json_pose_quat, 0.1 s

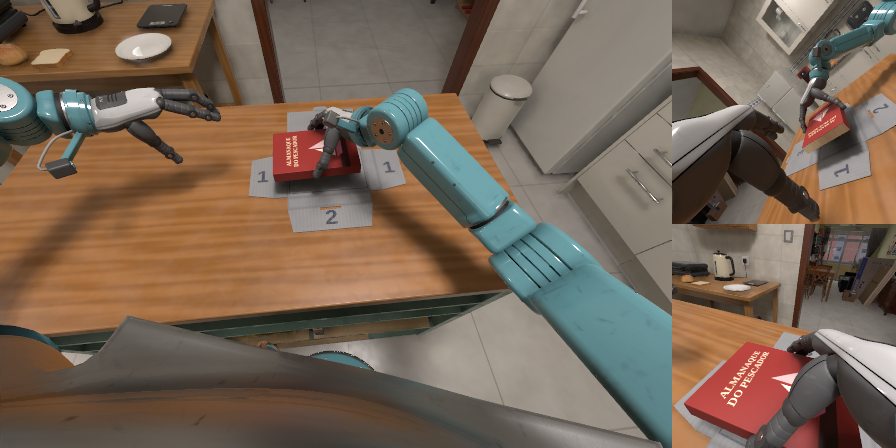R 554 145 72, -16 57 -81, 95 30 2, 96, tips 15 -22 118, 21 113 120, 4 113 121. L 475 353 136, 35 -41 -84, -54 64 -54, 96, tips 15 12 123, 21 -106 124, 4 -106 125. Base. Camera 152 13 463, 50 11 -86, 20 -98 0
{"right": {"position": [0.554, 0.145, 0.072], "rotation": [0.244, -0.560, -0.768, -0.192], "gripper": 0.096, "thumb": [0.015, -0.022, 0.118], "index": [0.021, 0.113, 0.120], "middle": [0.004, 0.113, 0.121]}, "left": {"position": [0.475, 0.353, 0.136], "rotation": [0.099, -0.328, 0.901, -0.266], "gripper": 0.096, "thumb": [0.015, 0.012, 0.123], "index": [0.021, -0.106, 0.124], "middle": [0.004, -0.106, 0.125]}, "base": [0.000, 0.000, 0.000]}

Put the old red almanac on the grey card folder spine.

{"right": {"position": [0.553, 0.146, 0.073], "rotation": [0.243, -0.560, -0.768, -0.192], "thumb": [0.015, 0.005, 0.125], "index": [0.019, 0.094, 0.125], "middle": [0.004, 0.102, 0.123]}, "base": [0.007, -0.016, 0.000]}
